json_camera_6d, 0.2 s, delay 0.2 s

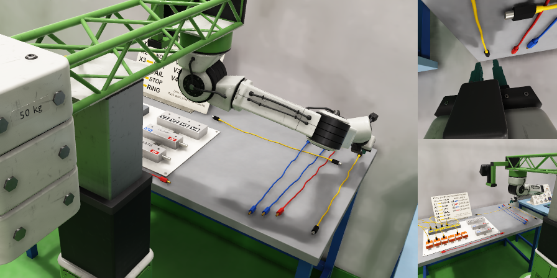R 569 34 1743, 30 31 90, -86 -33 40, 26. Base. Camera 1813, 8 -85 -53
{"arm": {"position": [0.569, 0.034, 1.743], "rotation": [-0.422, 0.892, -0.164, -0.856, -0.331, 0.398], "gripper": 0.026}, "base": [0.000, 0.000, 0.000]}

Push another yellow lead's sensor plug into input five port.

{"arm": {"position": [0.589, 0.047, 1.795], "rotation": [-0.423, 0.889, -0.173, -0.856, -0.330, 0.397], "gripper": 0.026}, "base": [0.000, 0.000, 0.000]}
